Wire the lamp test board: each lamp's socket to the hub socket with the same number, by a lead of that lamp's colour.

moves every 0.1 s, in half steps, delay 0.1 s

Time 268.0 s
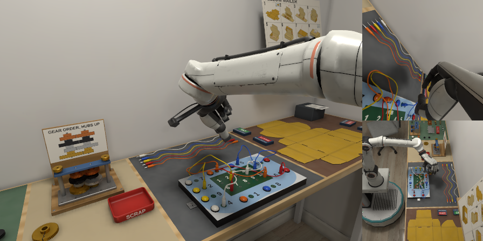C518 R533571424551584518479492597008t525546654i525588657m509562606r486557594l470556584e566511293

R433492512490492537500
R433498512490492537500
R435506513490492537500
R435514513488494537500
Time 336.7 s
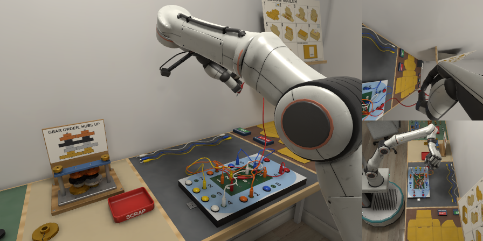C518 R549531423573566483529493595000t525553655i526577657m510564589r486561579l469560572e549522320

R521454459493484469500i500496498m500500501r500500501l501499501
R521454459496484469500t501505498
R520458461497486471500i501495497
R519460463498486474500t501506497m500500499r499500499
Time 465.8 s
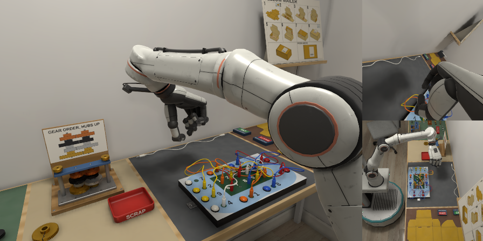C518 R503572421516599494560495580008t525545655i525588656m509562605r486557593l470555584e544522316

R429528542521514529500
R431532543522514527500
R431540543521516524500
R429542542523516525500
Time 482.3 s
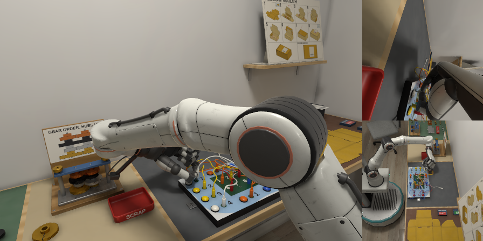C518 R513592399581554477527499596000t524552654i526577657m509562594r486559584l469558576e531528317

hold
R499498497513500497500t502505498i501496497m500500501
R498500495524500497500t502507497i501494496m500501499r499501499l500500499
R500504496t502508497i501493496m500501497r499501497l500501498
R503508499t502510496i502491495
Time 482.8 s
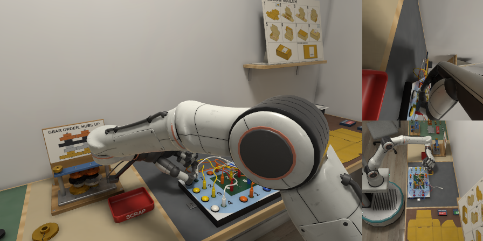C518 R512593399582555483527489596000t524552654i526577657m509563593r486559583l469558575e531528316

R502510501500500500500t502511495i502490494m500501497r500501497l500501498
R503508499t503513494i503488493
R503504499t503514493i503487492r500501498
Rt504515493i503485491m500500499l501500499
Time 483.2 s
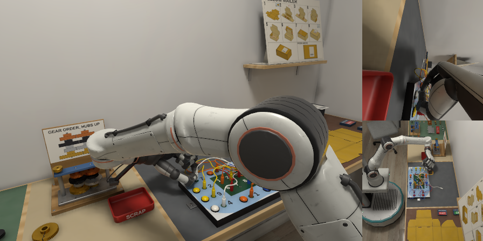C518 R512594399582555483527488596000t524553654i528577657m509564590r486560580l468559573e531528316

hold
hold
hold
Rt503511495i501488493
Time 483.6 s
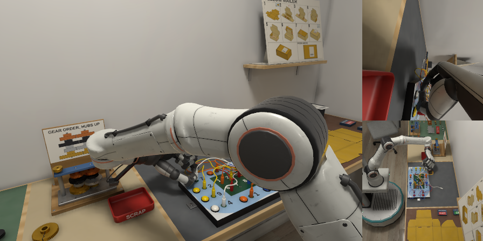C518 R512594399582555483527489596000t523553654i527577657m509564589r486561579l469559572e531528316

R504498500t501504498i500496498
Rt500499500i501500500
R504494500i501502500
R507490499502500501500t500498500
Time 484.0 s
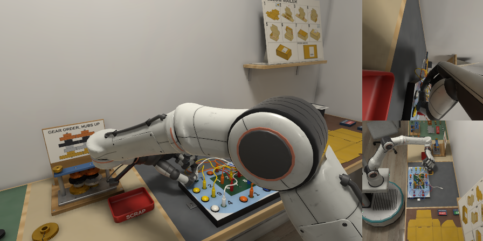C518 R512594399582555483527489596000t523552654i527577657m509564589r486561579l469559572e531528316

R511484497t500497500i500503500
R511482497501500503500t500495500i499506500m500499503r500499502l500499502
R508484497t501495500i499506500m500499508r501496504
R505492498t501498500m500497510r500497509l501497507
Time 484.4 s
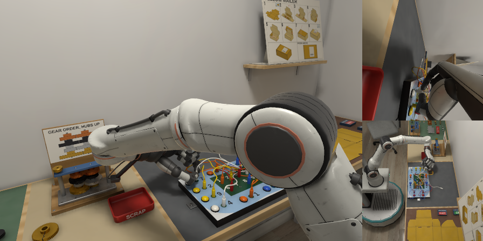C518 R513591398581556484527488595003t523548654i527582657m509563591r486560580l469559573e532526314

Rt501501500i499501499m500499510r500499506l501498505
Rt500505500i499496499m499500509r500500510l501498509
Rt500507500i500495500r500500507
Rt500505500
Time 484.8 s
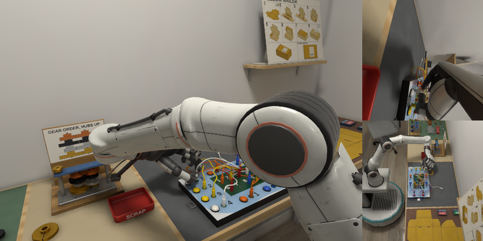C518 R514591398581556484527488595001t524550654i525583656m509561604r486557591l469556582e533526314

Rt500503500i500495500
R503498499t500497500i500495500
Ri500494500
Rt500501500i500498499
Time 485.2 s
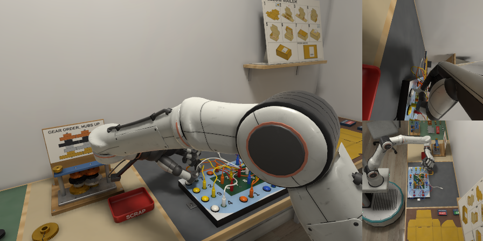C518 R514591398581556484527488595000t524552654i526578657m509562605r486557594l469555584e533526314

Rt501505498i501497497m500500498r500500497l501500498
Rt501507498i501496497m500500495r500500496l501501496
R503502499t501505498r500500496
R503506499t501505498m500500495r500500496l501501496
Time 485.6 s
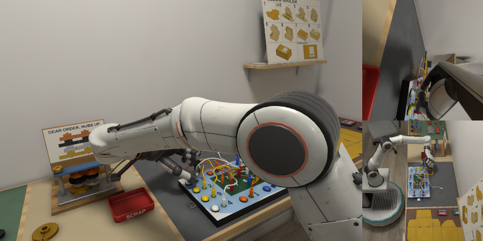C518 R514591398581556484527488595000t524553654i527577656m509562602r486557591l470556581e533526314

R504510497t501506498i501495497m500500496r500500496l501501497
R505514496t501507498i501494497m500500496r500500496l501501497
R505516496t502507497i501493496m500500496r500501496l500501497
R505516496t502508497i501491496m500500496r500501496l500501497
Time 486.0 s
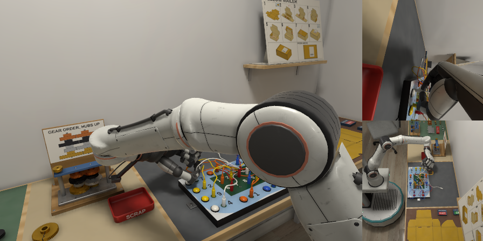C518 R514592398581556484527488595000t523555653i526577656m509562596r486557586l470557577e533526314

Rt503509496i502490495m500500496r500501496l500501497
Rt503510496i502489495m500500496r499501496l500501497
Rm500501497r499501497
R505510496498500499500m500502497r499502498l500501498
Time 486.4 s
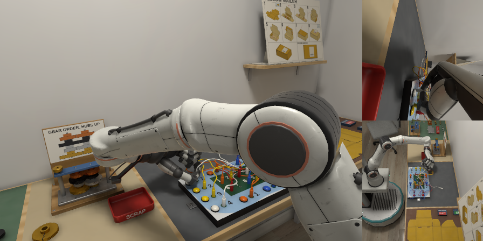C518 R514593398581557484527488595000t523555653i526577656m509562591r486558581l469559573e533526314

hold
hold
R504506497t503508497i502491496r500502499
R504502497t503507497
R505500498t502504498i501496497m500500503r500500502l501499502
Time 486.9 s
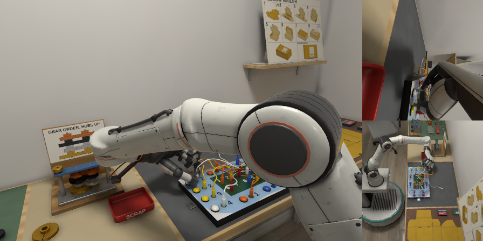C518 R514593398581557484527488595000t523555653i527577656m509564589r486561579l469560572e533526314

R504500497t501498500i499503499m500497510r500498506l501498504
R504500497t500494501i498508500m500499510r500495510l501497510
R503498499t501493501i499508501m500499507r500497511l501498506
R496496500t500493501i499506501m500500503l500499503
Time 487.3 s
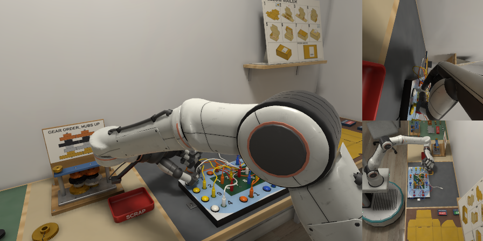C518 R514593398581556484527488596000t524551654i526582656m509562598r486557588l470557579e533526314

R487490503t500497501i500502501m500500503r500500503l500500502
R479470505m500500503r500501502
R477446506501502503500t500499500i500502500m500500503l500500502
R485430503503508511500m500500503l500500502
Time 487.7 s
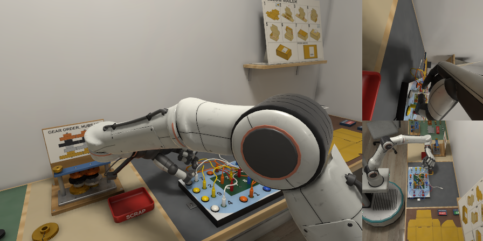C518 R510588399581556484527488595006t524547655i525586657m509562602r486557593l469556582e531527315

R497426505504514518500m500500503
R509432509505518525500t500499500
R516448517509520527500l501499501
R524464528511520526500
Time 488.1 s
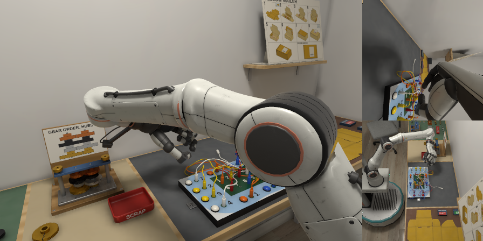C518 R509574400569569478539489591008t524546654i525588657m509562605r486557594l469556584e533526315

R527478534511522526500
R531486536511522526500
R530488538514520525500
R530486538515520523500
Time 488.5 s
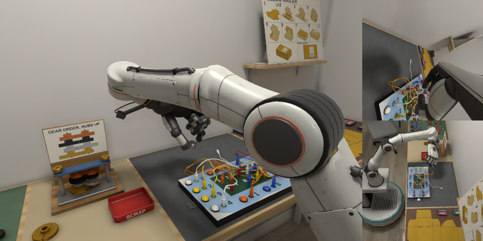C518 R513571408550583475556491583008t524545654i525588657m509562605r486557594l470555584e537526319

R530488538517522524500
R531492536518522523500
R529494535519520524500
R526498536520520522500
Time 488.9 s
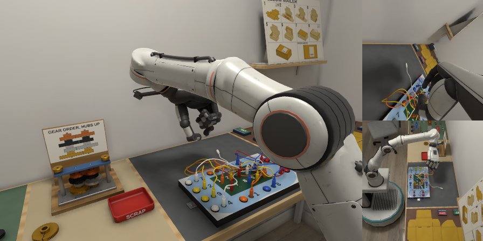C518 R518570416531593479570493571008t524545654i525588657m509562605r486557594l470555584e541526322

R528502537521522520500
R528506537521522520500
R529508535524522519500
R527514534525522517500
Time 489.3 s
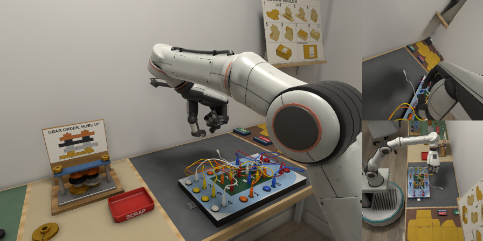C518 R523571425513599490582495557008t524545654i525588657m509562605r486557594l470555584e546524323

R527518534525522517500
R527522534526522516500
R527524534527522514500
R525528533527522514500
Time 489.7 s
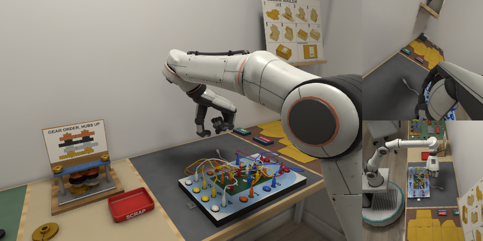C518 R528576434501600508591496542008t524545654i525588657m509562605r486557594l470555584e550522321

R527530534528524512500
R527530534528524512500
R525532535528524510500
R521534529528522508500
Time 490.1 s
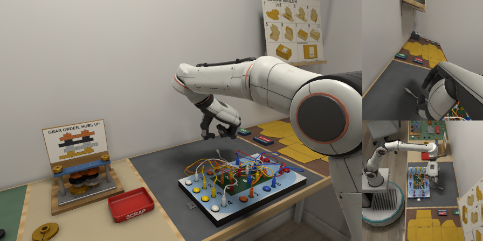C518 R534583443495596529597498524008t524545654i525588657m509562605r486557594l470555584e553521320

R517538524529522506500
R512544515529524506500
R506546505527522505500
R501534498519516503500
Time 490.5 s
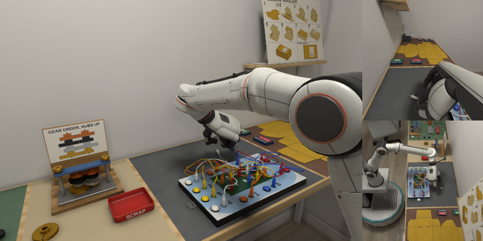C518 R537592449497587549600500507008t524545654i525588657m509562605r486557594l470555584e553521321

R499520497512510502500
R501508498
R501502498501502498500
hold
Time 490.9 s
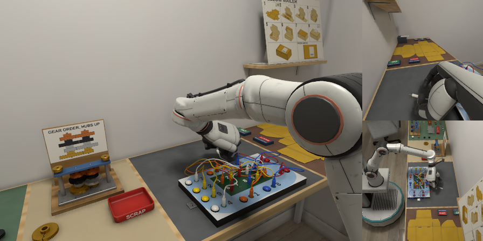C518 R537596450499583556600500501008t524545654i525588657m509562605r486557594l470555584e552521321

R501498498
hold
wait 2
R503502508
R502506519500498500500
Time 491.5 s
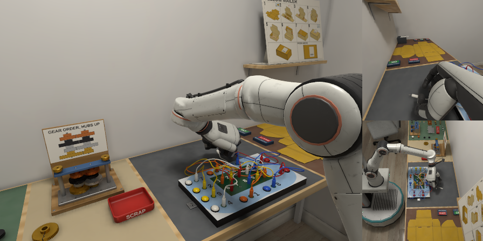C518 R537596450500583556600500500008t524545654i525588657m509562605r486557594l470555584e552522321

R501514528500496500500
R501520528502494501500
R502528517
R502530505
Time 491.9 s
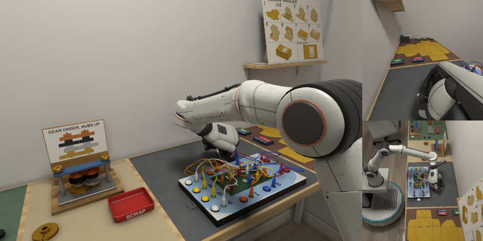C518 R537600456498583556600500503008t524545654i525588657m509562605r486557594l470555584e551524325

R500526500
R501520498
hold
hold
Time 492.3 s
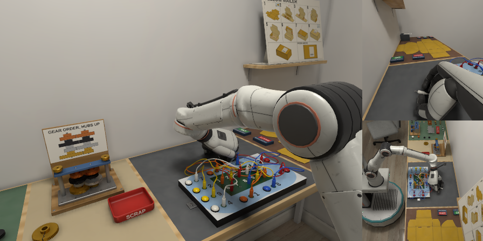C518 R537605456498583556600500504008t524545654i525588656m509562605r486557594l470555584e550525327

R503504499i499500500l500500501
Rt500503500i500497500
Rt500505500i500495500
hold
Ri501496500
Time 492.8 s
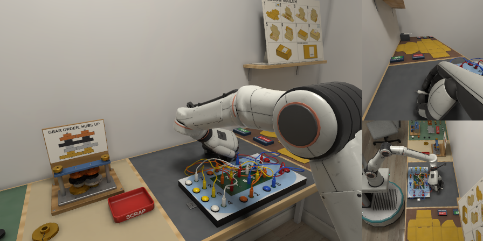C518 R537605456498583556600500503004t525548654i525586656m509562605r486557594l470555585e550525327

Rt500502500i501496500
Ri500496500
Rt499503500i500496500
Ri500496500
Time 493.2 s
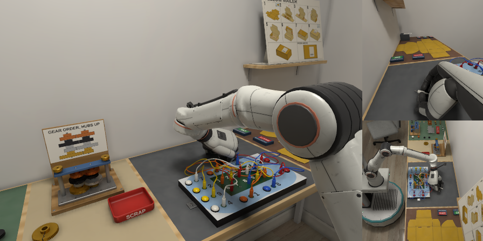C518 R537605456498583556600500503000t525551654i526581656m509562605r486557594l470555585e550525327

Rt499504500i500496500
Rt499499500i500499500
Rt500502499i501497499m500500499r500500499l500500499
Rt500504498i501495497m500500496r500500496l501501496
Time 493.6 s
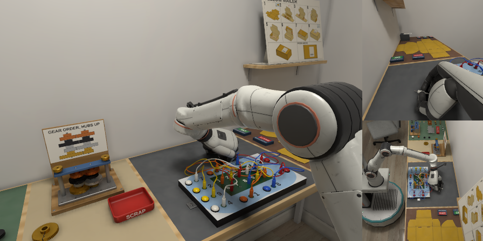C518 R537605456498583556600500503000t525553654i526578657m509562605r486557594l470555585e550525327

Rt500506498i501494497m500499495
Rm500500495r500500496l501501496
Rm500500495r500500496l501501496
R501502498500500500500m500500496r500500496
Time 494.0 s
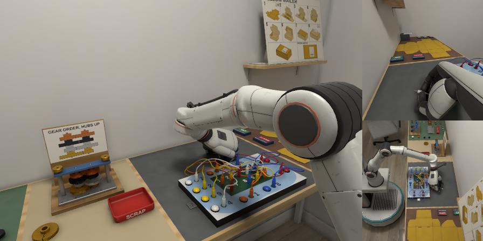C518 R537605456498583556600500504000t525553654i526577656m509561600r486557590l470556581e550525327

Rm500500496r500501496l500501497
Rm500500496r500501496l500501497
Rm500500496r499501496l500501497
Rm500500496r499501496l500501497
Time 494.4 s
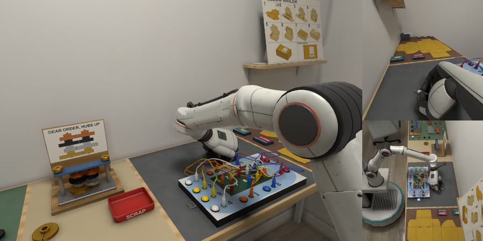C518 R537605456498583556600500504000t525553654i526577656m510561595r486558585l470558576e550525327

hold
Rm500502498r500501497l500501498
R503498499496496500500
R503490499491492500500m500502498r500502498
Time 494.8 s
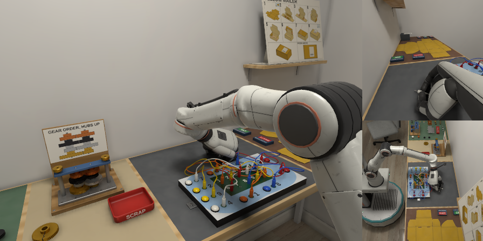C518 R537605456498583556600500504000t525553654i526577656m510562591r486559581l469559573e550525327

R504478497485486499500t500505498
R504466493479480498500t500503499i500497499m500501500
R505458482475478496500m500499502r500500502l501499502
R504454471474476493500i500498499m500499504r500500503l501499503
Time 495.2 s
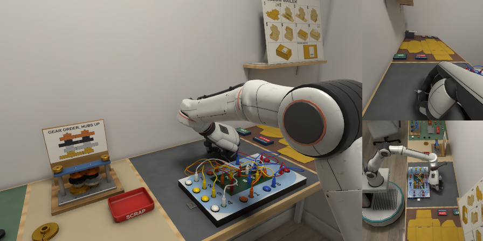C518 R537602455493589545599500514000t524553654i526577656m510564589r486560580l469559572e552524326

R505456460474476493500r500499503
R506454454474476493500i501497498
R507456452475476492500t501504498i501496498r499500499
R504456453476476490500i501495498m500501498r499501498l500500498
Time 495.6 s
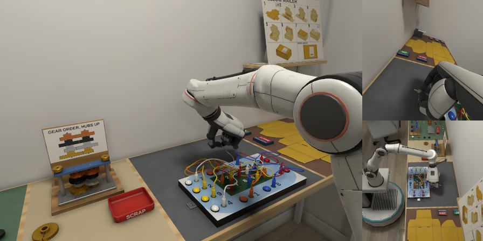C518 R538592446491596526595500531000t524553654i526578657m510563593r486559583l470558575e556520321

R505456451474476489500t501505498i501495497r500501497l500501498
R504460453475478487500i501494497m500501497r500501497l500501498
R504462453476478485500r500501498
R504466453476476485500
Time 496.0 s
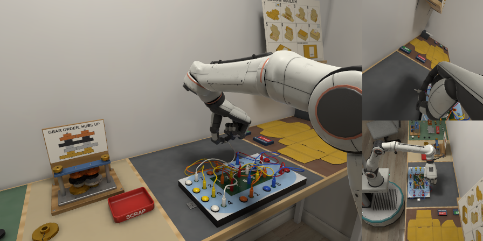C518 R539583435497600506588500548000t525553654i526577657m510564590r486560580l469559573e557518316

R504470453479476484500
R505474451480476483500
R503478450478476482500
R503480450478476482500
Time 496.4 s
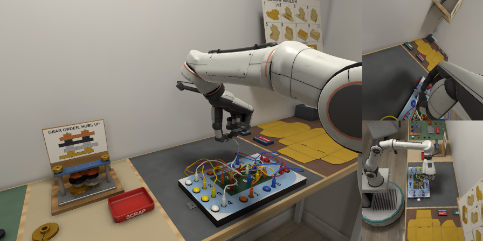C518 R540577423509599490578499563000t525553654i526577657m510564589r486561580l469559573e558516312

R502486452479478480500
R503490450482478479500t500505498i500495498
R503494450482476479500i501495497
R503496450482476477500
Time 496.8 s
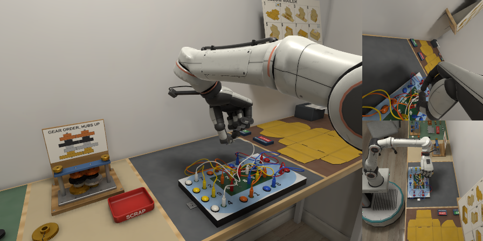C518 R541573412526594479565499576000t525553655i526577657m510564589r486561580l469559573e558515308

R501500451484478478500i501496498
R502502449485478477500t500504498
R503502450485476477500
R503504450488476476500m500500501r500500501
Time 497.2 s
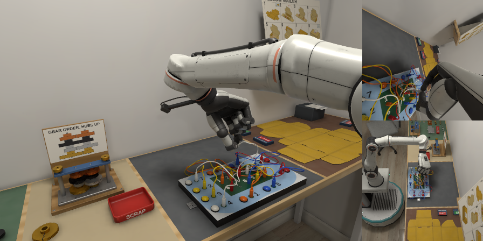C518 R543573401546585474550499587000t524553655i526577657m510564589r486561580l469559573e559513302

R502510454488478476500
R501520458488478476500
R501536471491480478500
R500550482493482478500t500503499i500498499m500499501l501499501
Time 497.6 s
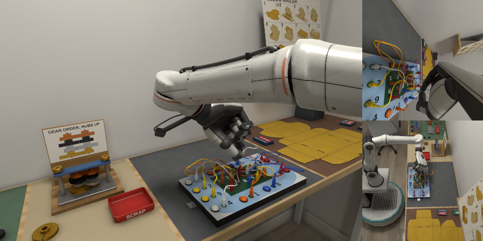C518 R544574391565573477533500594000t524553655i526577657m510564590r486561581l469559573e561511296

R500554491494484481500m500499502r500499502l501499502
R499550497496488487500m499499503l501499503
R500536500497492492500r500499502l501499502
R501522498500494496500m500500502
